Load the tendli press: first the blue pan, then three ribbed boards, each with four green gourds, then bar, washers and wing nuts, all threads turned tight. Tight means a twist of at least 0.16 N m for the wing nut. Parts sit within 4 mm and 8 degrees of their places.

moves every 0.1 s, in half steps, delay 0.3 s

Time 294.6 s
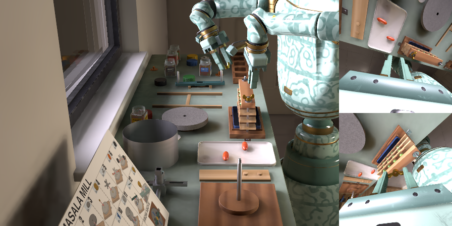C523 R550639679541588476565490576041e537598761 L562632605498598521492479597020e624573551

R527508519487426516500 L514502475
R528506517485426516500 L505500491
R528506517485428516500
R526506516485428516500
R526506516485428516500
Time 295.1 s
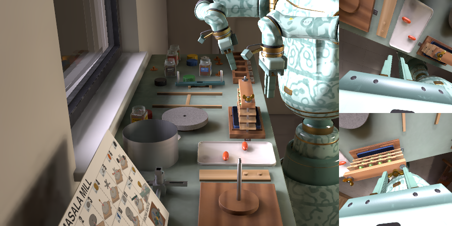C523 R558641685530595506499495600041e535597753 L572633586500600501492499600020e634575548

R527506515485428516500
R527506513485430516500
R525504512487432516500
R521502508491446513500
R515502506493464508500
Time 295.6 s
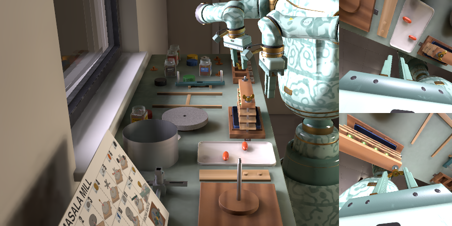C523 R565643689511599506437502578041e535601752 L572634585500600501492499600020e634575548

R507502503497482503500e503518499
hold
hold
hold
R503512499
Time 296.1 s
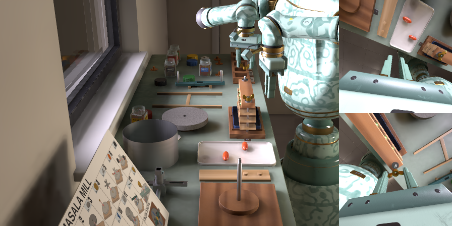C523 R569644691500600501411500545041e535606752 L572634585500600501492500600020e634575548

R503526499
R502532501
R500528500
R500516500
hold
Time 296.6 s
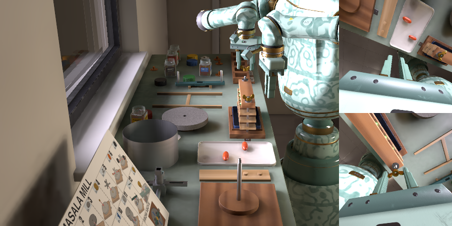C523 R569646691500600501411500545041e536609752 L572634585500600500492500600020e634575548

hold
hold
R502504501
R502510501502500501500
R502512501
R500510500
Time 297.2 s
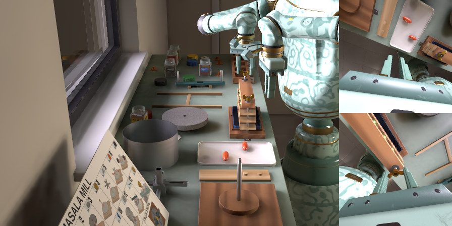C523 R569650691500600501411500545041e537613752 L572634585500600501492500600020e634575548

R500510500
R499510502
R500506500
R500506500
hold
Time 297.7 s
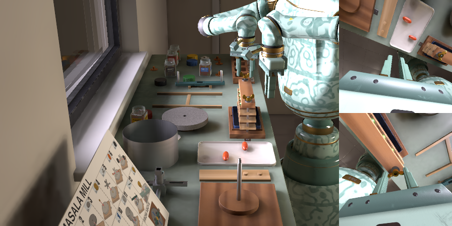C523 R569653691500600502411499545041e537615752 L572634585500600501492500600020e634575548

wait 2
R500504500500508500500
R500504500500546500500
R500504500500588500500e497482507
R500504500500612500500
R500504500500616500500
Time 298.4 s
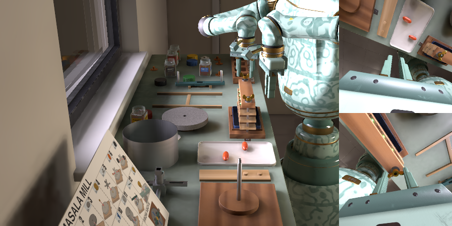C523 R569653691500600502411499546041e537615752 L572634585500600500492500600020e634575548

R500504500501618498500e495470509
R500504500501618498500
R500504500500618500500
R500504500502616501500e495470502
R500504500502618501500
